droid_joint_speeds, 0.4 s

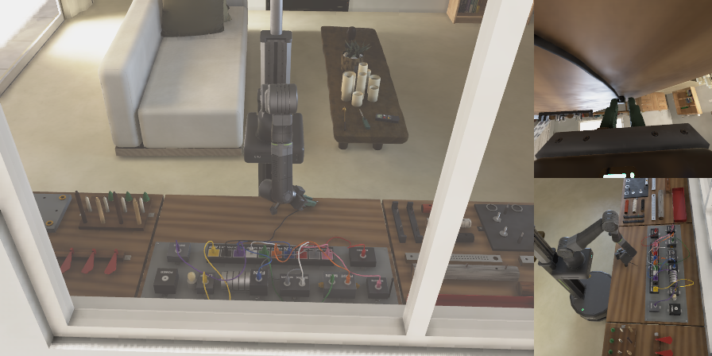R joints -4 67 91 55 66 22, 389 154 18, -39 72 -57, -88 -48 0, 19. Torso joints 524. Base. Camera 1991 12 1422, -78 -2 -63, -3 100 0

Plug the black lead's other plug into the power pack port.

[0.00, 0.03, -0.01, 0.01, 0.00, -0.02, 1.00, 0.000, 0.000, 0.000, 0.000]
